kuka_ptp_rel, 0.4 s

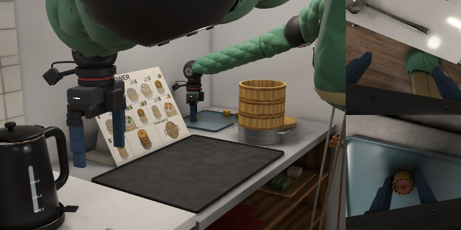R joints 51 54 -65 52 77 -70 -21, 818 -739 19, 0 0 -100, 28 -96 0, 39. L joints 40 84 -57 137 74 -82 53, 481 407 265, 0 0 -100, 0 -100 0, 110. Torso joints 945. Base. Camera 2 1055 529, 44 -86 -25, -89 -45 -1

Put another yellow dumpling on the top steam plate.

R: PTP_REL {A1 0.05, A2 -0.08, A3 0.01, A4 -0.14, A5 0.00, A6 -0.07, A7 -0.08}
R: GRIP(33.1)
